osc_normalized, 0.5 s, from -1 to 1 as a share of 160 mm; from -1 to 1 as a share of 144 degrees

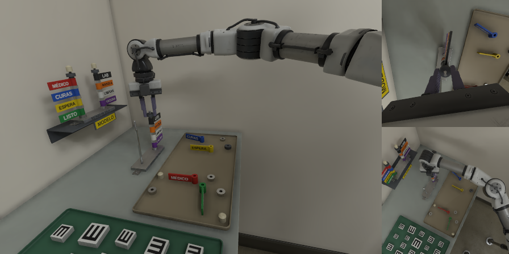R 885 171 168, -1 -2 -100, -53 -85 2, 25. Camera 256 467 381, 73 -57 -38, -63 -78 -5

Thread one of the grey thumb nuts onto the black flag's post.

[0.000, -0.003, -0.001, 0.005, -0.009, -0.422, 1.00]
